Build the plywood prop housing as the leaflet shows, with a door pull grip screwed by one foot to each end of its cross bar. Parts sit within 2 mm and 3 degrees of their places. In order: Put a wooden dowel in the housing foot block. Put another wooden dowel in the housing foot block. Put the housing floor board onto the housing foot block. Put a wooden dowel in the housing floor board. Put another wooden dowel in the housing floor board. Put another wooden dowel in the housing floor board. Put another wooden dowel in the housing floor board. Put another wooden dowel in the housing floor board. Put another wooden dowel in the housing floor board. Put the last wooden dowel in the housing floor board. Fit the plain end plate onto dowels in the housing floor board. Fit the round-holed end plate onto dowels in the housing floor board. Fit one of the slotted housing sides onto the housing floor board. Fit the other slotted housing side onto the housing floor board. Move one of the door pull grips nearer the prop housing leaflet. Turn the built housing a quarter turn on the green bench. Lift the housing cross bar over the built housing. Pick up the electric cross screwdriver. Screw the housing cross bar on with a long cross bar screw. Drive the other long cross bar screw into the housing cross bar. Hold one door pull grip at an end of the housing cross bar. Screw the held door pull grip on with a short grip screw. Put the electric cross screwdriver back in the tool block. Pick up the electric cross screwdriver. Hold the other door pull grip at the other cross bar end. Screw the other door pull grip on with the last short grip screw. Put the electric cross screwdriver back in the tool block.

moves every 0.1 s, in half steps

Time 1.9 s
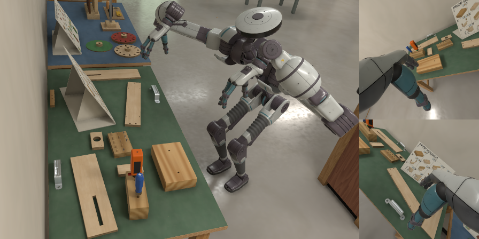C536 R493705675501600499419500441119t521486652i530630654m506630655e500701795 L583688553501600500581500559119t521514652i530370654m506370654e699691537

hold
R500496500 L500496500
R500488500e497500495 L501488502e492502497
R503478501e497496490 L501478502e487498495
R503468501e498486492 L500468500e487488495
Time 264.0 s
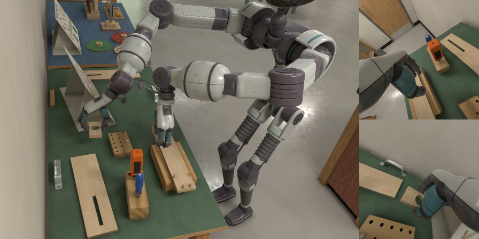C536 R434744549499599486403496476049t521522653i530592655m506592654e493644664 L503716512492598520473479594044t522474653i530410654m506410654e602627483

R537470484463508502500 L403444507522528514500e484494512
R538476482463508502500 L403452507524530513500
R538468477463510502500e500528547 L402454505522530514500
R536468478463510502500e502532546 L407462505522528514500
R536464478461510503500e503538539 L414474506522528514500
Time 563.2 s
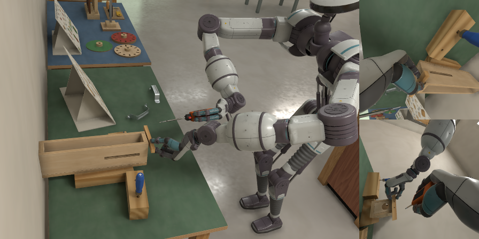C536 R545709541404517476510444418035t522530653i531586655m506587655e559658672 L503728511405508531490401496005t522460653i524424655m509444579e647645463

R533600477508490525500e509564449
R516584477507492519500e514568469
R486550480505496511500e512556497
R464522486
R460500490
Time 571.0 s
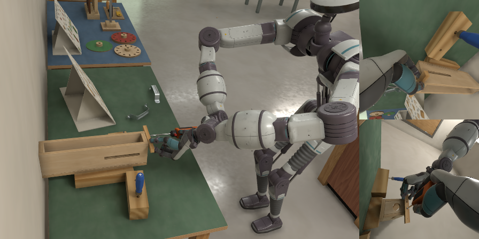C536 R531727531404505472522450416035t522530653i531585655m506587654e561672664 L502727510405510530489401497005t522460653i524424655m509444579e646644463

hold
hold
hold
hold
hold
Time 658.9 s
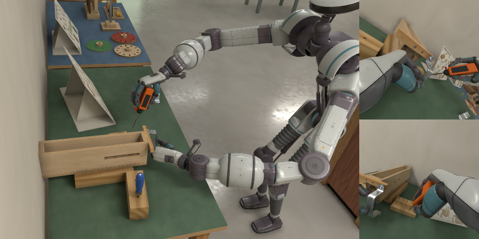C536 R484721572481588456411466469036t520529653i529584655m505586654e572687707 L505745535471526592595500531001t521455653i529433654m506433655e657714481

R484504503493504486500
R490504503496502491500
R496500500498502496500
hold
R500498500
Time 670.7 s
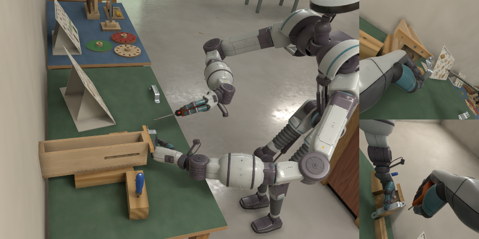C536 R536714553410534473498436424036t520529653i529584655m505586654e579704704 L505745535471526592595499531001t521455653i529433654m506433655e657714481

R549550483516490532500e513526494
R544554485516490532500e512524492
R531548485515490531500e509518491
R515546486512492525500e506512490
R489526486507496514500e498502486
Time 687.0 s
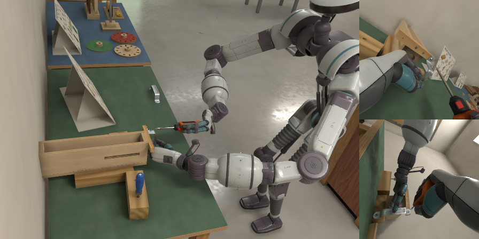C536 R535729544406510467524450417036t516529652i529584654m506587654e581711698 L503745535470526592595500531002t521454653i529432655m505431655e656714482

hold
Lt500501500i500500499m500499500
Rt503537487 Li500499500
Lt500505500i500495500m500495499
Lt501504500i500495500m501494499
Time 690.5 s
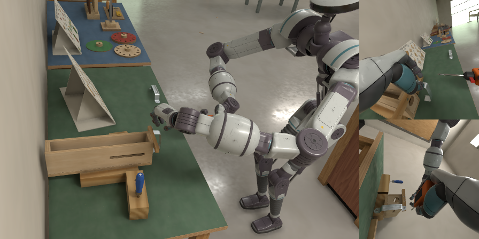C536 R551727556406509467524450417035t512530652i529583655m507589654e586711710 L509715531495593537569530434014t522459653i530425654m506424655e639683475

L481490520471522514500
L482494522471524514500
L482500522471524514500
L481504525469522515500
L483508524473520513500
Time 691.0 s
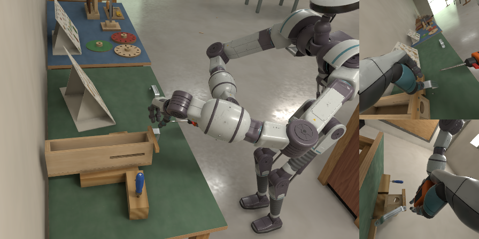C536 R551728556406509467524450417035t512530652i529583655m507588654e586711710 L504716536488598513550518415014t522459653i530425654m506424655e630678480

L485504520478518510500
L492506515484512508500
L495504509489508505500
L498500505495504503500
L499500503496502502500
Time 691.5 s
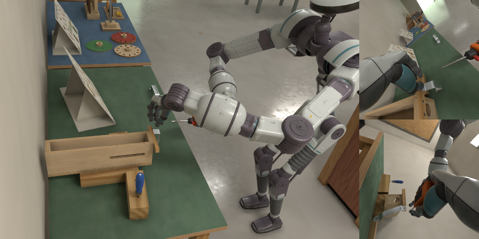C536 R551728556406509467524450417035t512530652i529583655m507588654e586711710 L502717538484599504542510410014t522459653i530425654m506424655e626676483

L498500501
hold
hold
hold
hold
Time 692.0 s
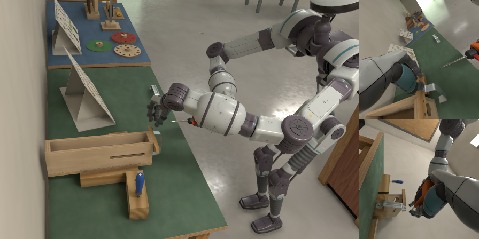C536 R551728556406509467524450417035t512530652i529583655m507588654e586711710 L501717538483599503542510410014t522459653i530425654m506424655e625676483

hold
hold
Lt500502501i500498501m500501499
Lt500512503i499486503m500507495
Lt499530503i496466503m502522473
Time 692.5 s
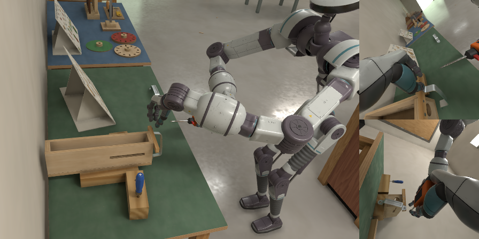C536 R551728556406509467524450417035t512530652i529583655m507588654e586711710 L502717538483599503542510410022t521465655i530417657m506428651e625676483

Lt500543500i495455499m502520454
Lt500542496i493460495m502512453
Lt501529496m501501466
Lm501500483
hold
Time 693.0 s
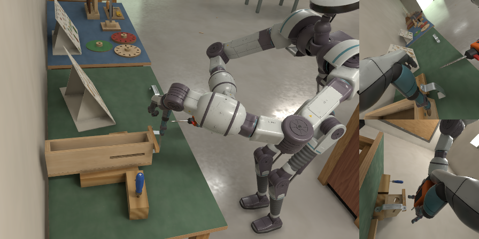C536 R551728556406509467524450417035t512530652i529583655m507588654e586711710 L502717538483599503542510410084t522513652i522371653m508445596e625676483

Lm500500497
Rt507537489m500485496
hold
hold
hold
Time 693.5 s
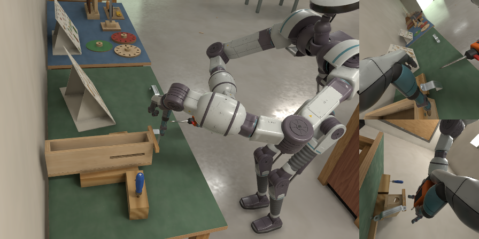C536 R551728556406509467524450417035t513530652i529583655m507588654e586711710 L502717538483599503542510410085t522514652i522371653m508445593e625676483

hold
hold
hold
hold
hold
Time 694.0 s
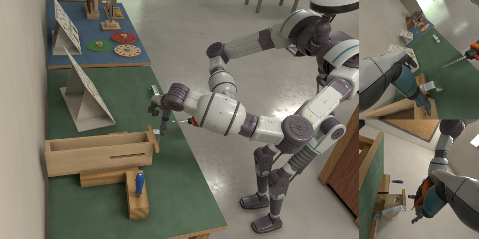C536 R551728556406509467524450417035t513530652i529583655m507588654e586711710 L502717538483599503542510410085t522514652i522371653m508445593e625676483

hold
hold
hold
hold
hold
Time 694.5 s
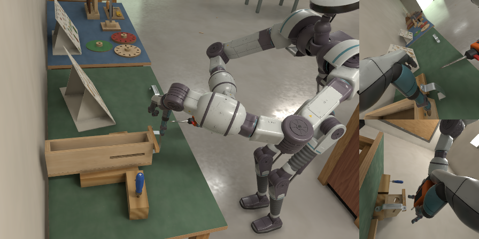C536 R551728556406509467524450417035t513530652i529583655m507588654e586711710 L502717538483599503542510410085t522514652i522371653m508445593e625676483

hold
hold
hold
hold
hold
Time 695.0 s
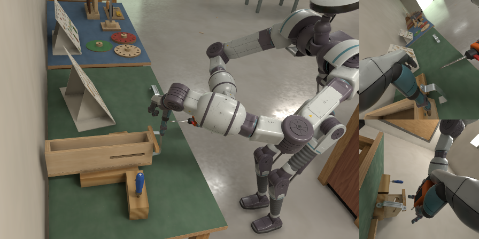C536 R551728556406509467524450417035t513530652i529583655m507588654e586711710 L502717538483599503542510410085t522514652i522371653m508445593e625676483

hold
hold
hold
hold
hold
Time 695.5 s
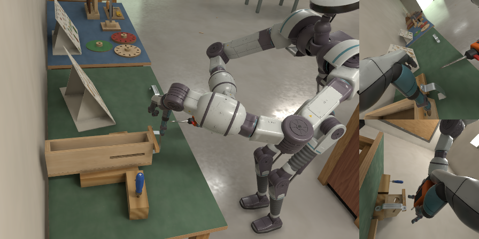C536 R551728556406509467524450417035t513530652i529583655m507588654e586711710 L502717538483599503542510410085t522514652i522371653m508445593e625676483

hold
hold
hold
hold
hold
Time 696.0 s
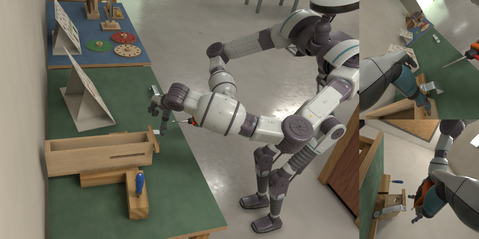C536 R551728556406509467524450417035t513530652i529583655m507588654e586711710 L502717538483599503542510410085t522514652i522371653m508445593e625676483

hold
hold
hold
hold
hold
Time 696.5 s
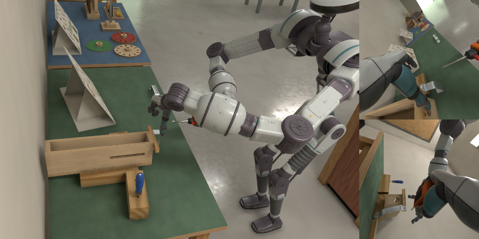C536 R551728556406509467524450417035t513530652i529583655m507588654e586711710 L502717538483599503542510410085t522514652i522371653m508445593e625676483

hold
hold
hold
hold
hold
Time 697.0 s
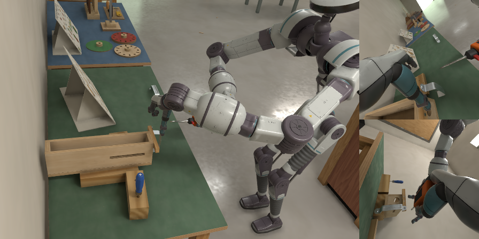C536 R551728556406509467524450417035t513530652i529583655m507588654e586711710 L502717538483599503542510410085t522514652i522371653m508445593e625676483

hold
hold
hold
hold
hold
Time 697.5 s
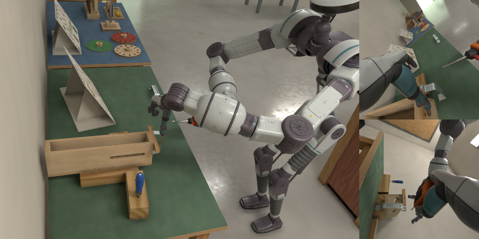C536 R551728556406509467524450417035t513530652i529583655m507588654e586711710 L502717538483599503542510410085t522514652i522371653m508445593e625676483

Rt505537488
hold
hold
hold
hold
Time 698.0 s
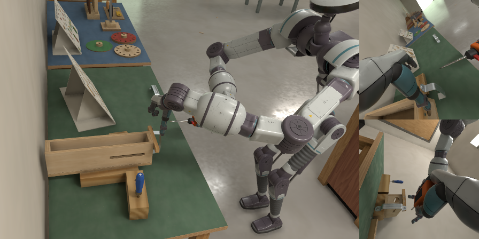C536 R551728556406509467524450417035t513530652i529583655m507588654e586711710 L502717538483599503542510410085t522514652i522371653m508445593e625676483

hold
hold
hold
hold
hold
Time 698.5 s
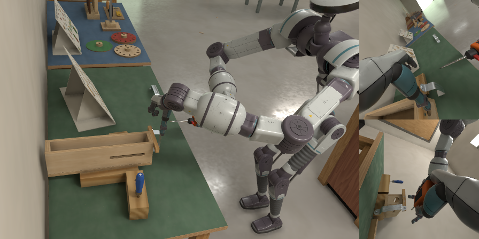C536 R551728556406509467524450417035t513530652i529583655m507588654e586711710 L502717538483599503542510410085t522514652i522371653m508445593e625676483

hold
hold
hold
hold
hold
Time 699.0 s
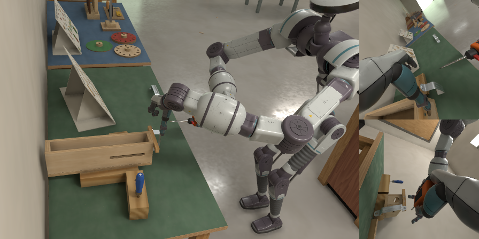C536 R551728556406509467524450417035t513530652i529583655m507588654e586711710 L502717538483599503542510410085t522514652i522371653m508445593e625676483

hold
hold
hold
hold
hold
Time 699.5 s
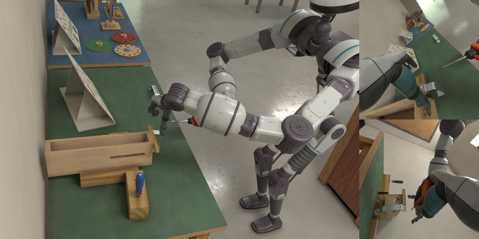C536 R551728556406509467524450417035t513530652i529583655m507588654e586711710 L502717538483599503542510410085t522514652i522371653m508445593e625676483

hold
hold
hold
hold
hold
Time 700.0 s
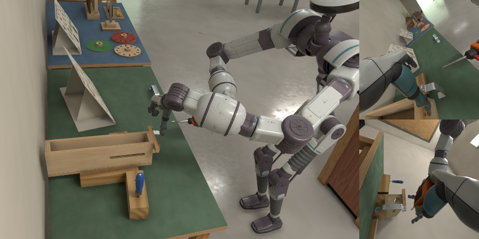C536 R551728556406509467524450417035t513530652i529583655m507588654e586711710 L502717538483599503542510410085t522514652i522371653m508445593e625676483

hold
hold
hold
hold
hold
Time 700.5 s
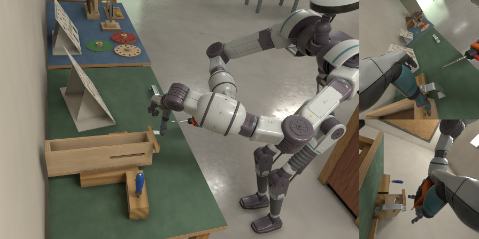C536 R551728556406509467524450417035t513530652i529583655m507588654e586711710 L502717538483599503542510410085t522514652i522371653m508445593e625676483

hold
hold
hold
hold
hold
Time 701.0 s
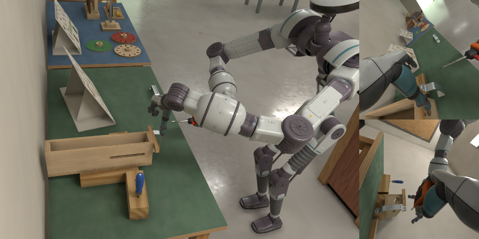C536 R551728556406509467524450417035t513530652i529583655m507588654e586711710 L502717538483599503542510410085t522514652i522371653m508445593e625676483

hold
hold
hold
hold
hold
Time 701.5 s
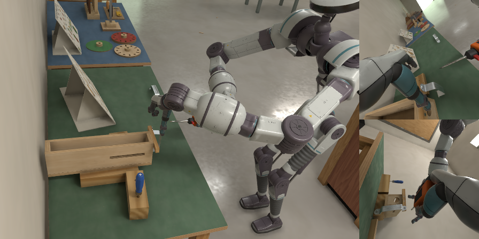C536 R551728556406509467524450417035t513530652i529583655m507588654e586711710 L502717538483599503542510410085t522514652i522371653m508445593e625676483

hold
hold
hold
hold
hold
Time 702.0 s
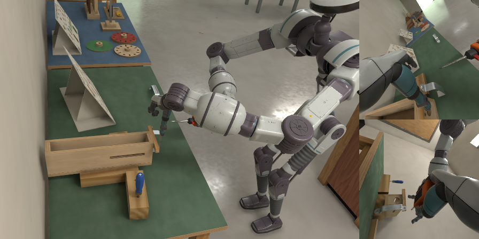C536 R551728556406509467524450417035t513530652i529583655m507588654e586711710 L502717538483599503542510410085t522514652i522371653m508445593e625676483

hold
hold
hold
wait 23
Lm500500502
Li503499500m499498518
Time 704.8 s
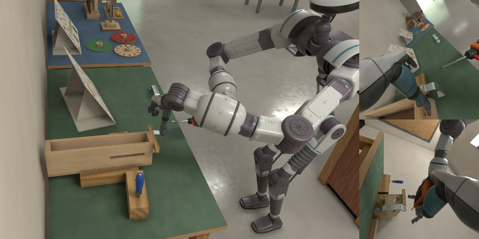C536 R551728556406509467524450417035t513530652i529583655m507588654e586711710 L502717538483599503542510410085t522514652i522371653m508445593e625676483

Li506499501m498480544
Li507500501m498441557
Lm498430542
Lm499452518
Li501500500m500475501
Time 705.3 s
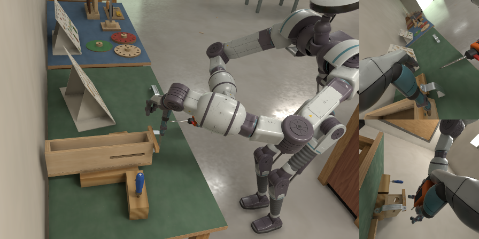C536 R551728556406509467524450417035t513530652i529583655m507588654e586711710 L502717538483599503542510410118t522514652i529371654m505381655e625676483

Lm500489500
hold
Lm500496500
hold
hold
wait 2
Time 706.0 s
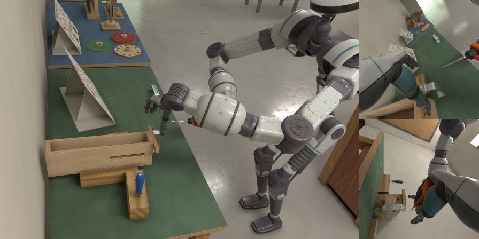C536 R551728556406509467524450417035t513530652i529583655m507588654e586711710 L502717538483599503542510410119t522514652i530373654m506370655e625676483

R516498506 L510496493505496497500t500493501i500502500m500503500
R531498509 L520490486513490494500t500489501i500506500m500506500
R538500510 L531486476520484490500t500487501i500508500m500509500e534504470
R530498508 L535482472525480488500t499488500i500507499m500511500e543506464
R520498506 L538486468529478486500t499489500i500508499m500511500e547512464
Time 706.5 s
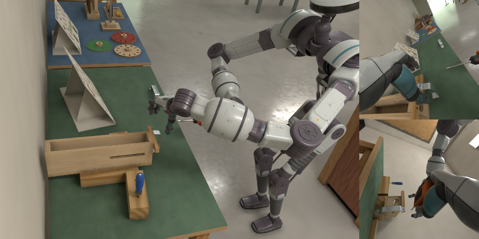C536 R558727558406510467524450417035t513530652i529583655m507588654e588713712 L508713534489598516553519418096t522498653i530383655m506381654e632676478

R513500505 L537492471529478486500t500489500i500509500m500511500
R508498503 L534496473529480486500t500489500i500510500m500511500
R505500502 L533504475529480486500t500488500i500511500m500511500
R503500501 L529514477529478486500t500488500i500511500m500511500
L525518479528478484500t500490500i500511500m500511500
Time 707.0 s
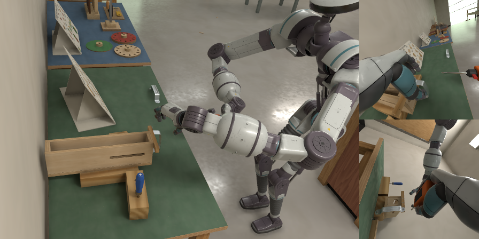C536 R559727559406510467524450417035t513530652i529583655m507588654e589714712 L517714528496592539571530436062t521481653i529399655m506398655e644682471

L524522482528478484500t500491500i500511500m500512500
L524522482529478486500t500492500i500511500m500512500
L524526482529478486500t500492500i500511500m500512500
L523526482529478486500t500492500i500511500m500511500
L521524483527478487500t500491500i500511500m500511500e543520488
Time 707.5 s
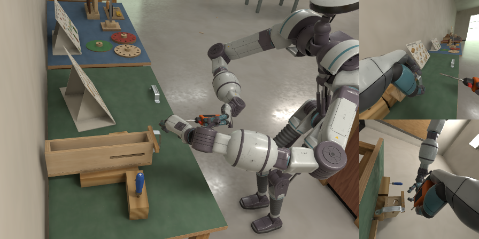C536 R559727559406510467524450417035t513530652i529583655m507588654e589714712 L522719525498581558584533458036t521470653i529414655m506414655e656689467

L520526486527480487500t500491500i500511500m500511500e543518488
L518526487525480488500t500491500i500506500m500505500
L514530491525482488500t500497500i500504500m500504500
L509526491523482489500t500497500
L505528493521482488500t500496499i500505499m500503499
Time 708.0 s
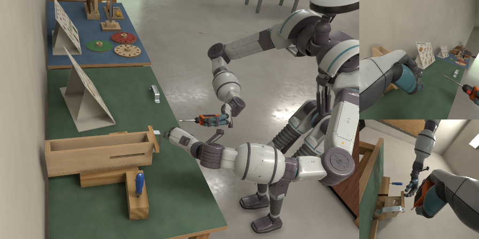C536 R559727559406510467524450417035t513530652i529583655m507588654e589714712 L526725522494567574593530480016t521461653i529424655m506424655e665695465

L503528496520484490500t500499500i500501500m500501500
L499526498520486490500t500499500
L500530500518486491500
L497528499518486491500
L497528499518486491500
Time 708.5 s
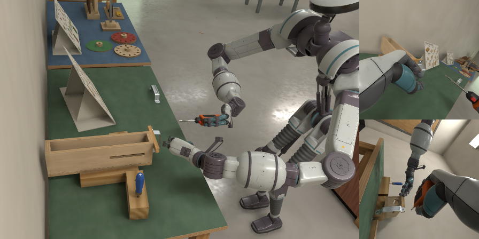C536 R559727559406510467524450417035t513530652i529583655m507588654e589714712 L526732522489552584597522499013t521459653i529426655m506425655e669701467

L497526499518486491500
L498526501516486492500
L498528501516486492500
L496528502518486491500
L498528501517486490500e512514506
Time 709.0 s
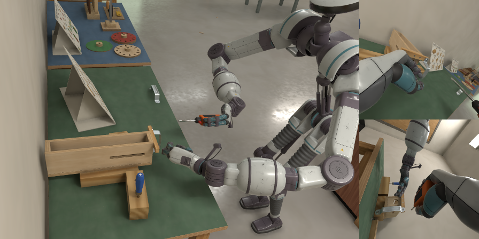C536 R559727559406510467524450417035t513530652i529583655m507588654e589714712 L525739522482540590598513514013t521459653i529426655m506425655e672707469

L496526502517486490500e511512504
L498526501516486492500e510516506
L497530504516486492500
L491524504516486492500
L480520510513488494500
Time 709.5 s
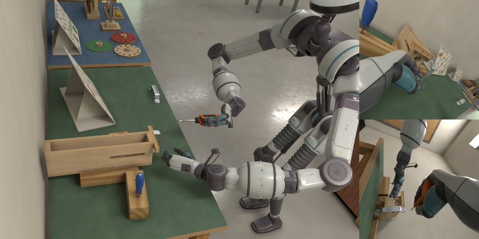C536 R559727559406509467524450417035t513530652i529583655m507588654e589714712 L523744523474529592596503526013t521459653i529426655m506425655e674711471

L469514515509492496500
L466504516
L469502515
L477500511
L482502509
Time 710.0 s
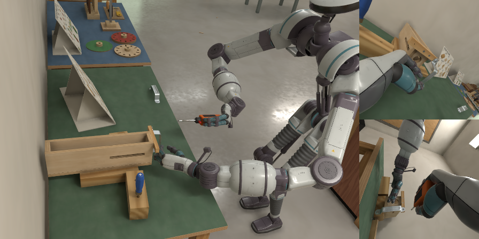C536 R559727559406510467524450417035t513530652i529583655m507588654e589714712 L516746527472526592596500529013t521459653i529426655m506425655e667713476

L487498504
L493498503
hold
hold
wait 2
L495500498
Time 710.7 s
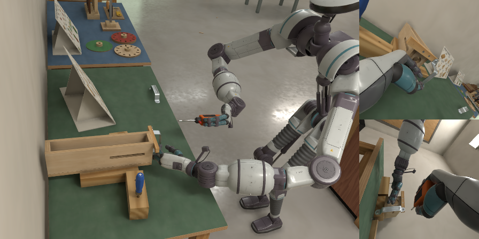C536 R559727559406510467524450417035t513530652i529583655m507588654e589714712 L514746527471526592596500530013t521459653i529426655m506425655e666714476

L490500498
L488498497
L490500498
L489500496m500497500
L485500496500500500500m500495501
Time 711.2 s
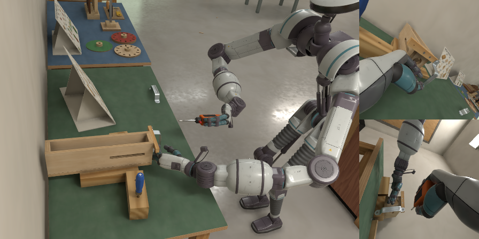C536 R559727559406509467524450417035t513530652i529583655m507588654e589714712 L512746527471526592595500530011t521459653i529426655m506429654e664714477

L482500495m500494501
L482500495m500492502
L484498494
L484498494m499491502
L484498494
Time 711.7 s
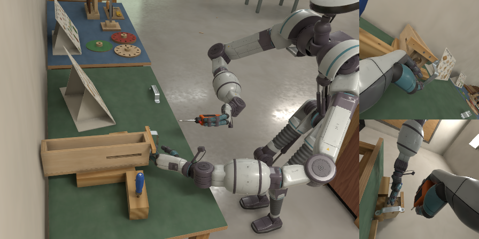C536 R559727559406509467524450417035t513530652i529583655m507588654e589714712 L509746526470526592595500531013t521459653i529426655m506426654e661714479

L485498496m500493501
L485500496m500495501e482492504
L485500496
L482498495
L480498494
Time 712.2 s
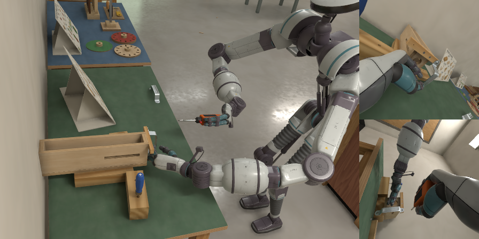C536 R560727559406509467524450417035t513530652i529583655m507588654e589714712 L507746525469526592595500532011t521459653i529426655m506429653e659713479

L497502499500500500500m500489502
L500502500500504500500m500486503
Lm500487503
Lm499490502
hold
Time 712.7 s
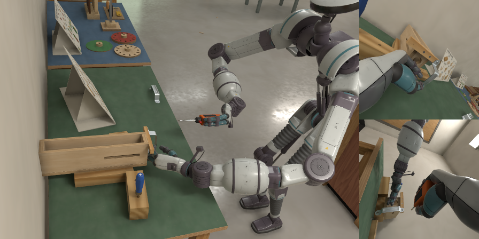C536 R559727559406509467524450417035t513530652i529583655m507588654e589714712 L507746525469526591595500532014t521459653i529426655m506424655e660713479

hold
L489498501
L488498503
L487498506
L487500506
L486500509
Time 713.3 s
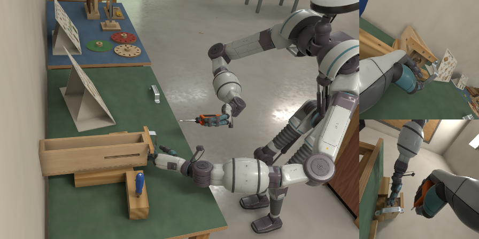C536 R560727559406509467524450417035t513530652i529583655m507588654e589714712 L507746526468526591594500533014t521459653i529426655m505424654e660713479

L487500511500508500500
L486500511
L485500510
Lm500491502
Lt500502500i500498500m500490502
